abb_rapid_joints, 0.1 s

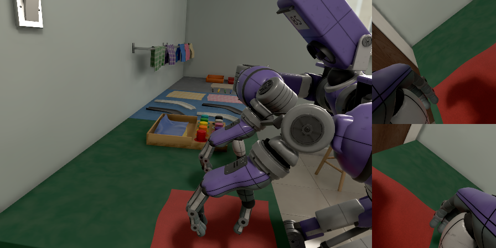R joints 133 -17 -89 87 58 -97 100, 451 234 78, 0 0 -100, 100 4 0, 45, tips 15 17 124, 21 77 125, 4 77 125, -13 77 122. L joints 124 103 -81 118 83 -58 16, 450 439 81, 1 0 -100, -100 2 -1, 46, tips 15 -16 124, 21 -77 125, 4 -77 125, -13 -77 122. Torso joints 237. Base. Camera 467 855 385, 12 -95 -29, -99 -14 6
T_ROB_R: MoveAbsJ [132.7,-17.4,-88.9,86.6,58.1,-97.2,99.7], vmax, fine, tool0;
T_ROB_R: g_MoveTo 45.5;
T_ROB_R: Set_thumb [15.0,16.7,124.4];
T_ROB_R: Set_index [20.9,77.3,125.2];
T_ROB_R: Set_middle [4.0,77.1,125.1];
T_ROB_R: Set_ring [-12.7,77.0,121.9];
T_ROB_L: MoveAbsJ [124.0,102.8,-81.2,117.8,83.1,-58.0,16.3], vmax, fine, tool0;
T_ROB_L: g_MoveTo 45.7;
T_ROB_L: Set_thumb [15.3,-16.4,124.1];
T_ROB_L: Set_index [20.9,-77.0,125.2];
T_ROB_L: Set_middle [3.7,-77.4,125.2];
T_ROB_L: Set_ring [-12.5,-77.4,121.7];
Set_torso [237.0];
Set_base [0.0,0.0,0.0];

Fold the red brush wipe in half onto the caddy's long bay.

T_ROB_R: MoveAbsJ [131.7,-17.2,-89.8,87.0,57.3,-96.7,100.1], vmax, fine, tool0;
T_ROB_R: g_MoveTo 45.7;
T_ROB_R: Set_thumb [15.1,16.6,124.5];
T_ROB_R: Set_index [20.9,77.1,125.1];
T_ROB_R: Set_middle [3.9,77.5,125.0];
T_ROB_R: Set_ring [-12.7,77.1,121.9];
T_ROB_L: MoveAbsJ [123.0,102.9,-82.3,118.1,82.0,-56.1,16.9], vmax, fine, tool0;
T_ROB_L: g_MoveTo 46.0;
T_ROB_L: Set_thumb [15.3,-16.5,124.2];
T_ROB_L: Set_middle [3.8,-77.4,125.2];
T_ROB_L: Set_ring [-12.7,-77.5,121.6];
Set_base [0.0,0.2,0.0];
